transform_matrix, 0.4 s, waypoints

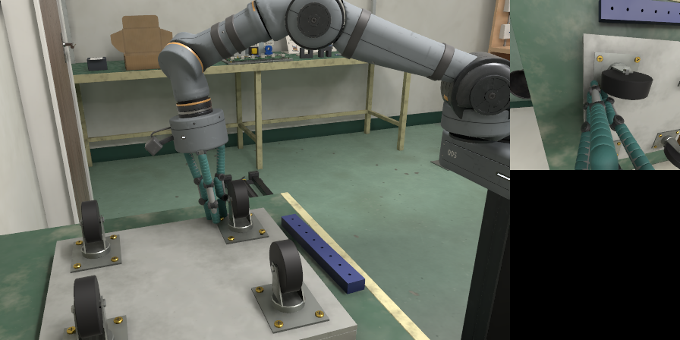R 609 -124 826, -11 11 -99, -72 68 15, 15. Base. Camera 754 651 1215, -26 -90 -36, -96 29 -2
matrix: -0.685 -0.720 -0.112 0.609 -0.729 0.677 0.107 -0.124 -0.001 0.155 -0.988 0.826; gripper: 0.015
base: 0.000 0.000 0.000

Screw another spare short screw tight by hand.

matrix: -0.063 -0.986 -0.153 0.613 -0.998 0.062 0.010 -0.119 0.000 0.153 -0.988 0.827; gripper: 0.029
